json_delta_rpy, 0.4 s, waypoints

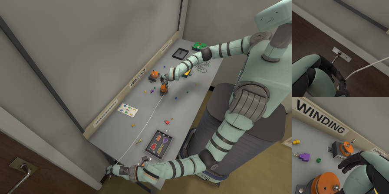R 498 4 83, 1 1 -100, 80 -60 0, 60, tips 13 3 105, 18 75 105, 3 76 105. L 415 687 148, 51 40 -77, -72 -29 -63, 0, tips 14 -31 91, 16 -45 92, 5 -37 57. Base. Camera 163 737 906, 36 -52 -77, -85 -53 -3

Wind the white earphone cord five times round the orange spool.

{"right": {"position": {"x": -1.3, "y": -0.2, "z": -1.4}, "rotation": {"roll": -0.9, "pitch": -0.2, "yaw": -28.3}, "thumb": {"thumb_x": -0.2, "thumb_y": -0.1, "thumb_z": 0.0}, "index": {"index_x": 0.0, "index_y": -0.6, "index_z": 0.0}, "middle": {"middle_x": 0.0, "middle_y": 0.1, "middle_z": 0.0}}, "left": {"position": {"x": -0.2, "y": -0.1, "z": -0.2}, "thumb": {"thumb_x": 0.9, "thumb_y": -3.0, "thumb_z": -1.5}, "index": {"index_x": 0.2, "index_y": 2.9, "index_z": -1.7}, "middle": {"middle_x": 0.0, "middle_y": 0.0, "middle_z": -0.3}}, "base": {"forward": -0.1, "left": 0.0, "turn_left": 0.0}}
